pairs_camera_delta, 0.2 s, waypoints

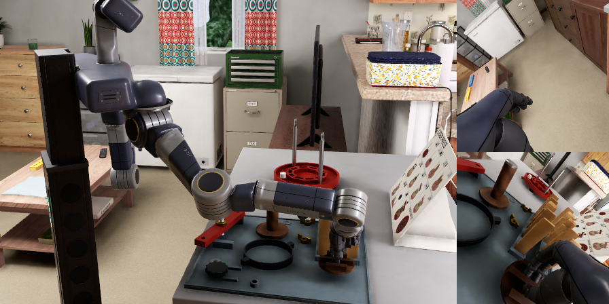R 270 261 1264, 2 91 41, 20 -40 89, 7, tips 15 36 124, 24 58 125, 6 58 125, -9 40 59, -21 40 53. L -342 -28 2045, 4 97 23, -7 24 -97, 96, tips 15 12 123, 21 -106 124, 4 -106 125, -13 -107 122, -28 -104 102. Base. Camera 715, -1 -95 -32

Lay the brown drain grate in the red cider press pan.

R: position x=+0 y=-14 z=-5 rotation rx=+0.1 ry=+0.0 rz=+0.1 grip=-7 thumb thumb_x=+1 thumb_y=+15 thumb_z=-6 index index_x=-1 index_y=-7 index_z=-2 middle middle_x=+0 middle_y=-8 middle_z=-4 ring ring_x=+0 ring_y=+1 ring_z=-1 little little_x=+0 little_y=+1 little_z=-1 | L: position x=+0 y=-14 z=-5 rotation rx=+0.2 ry=-0.1 rz=+0.1 | base forward=+0 left=+0 turn_left=+0.0
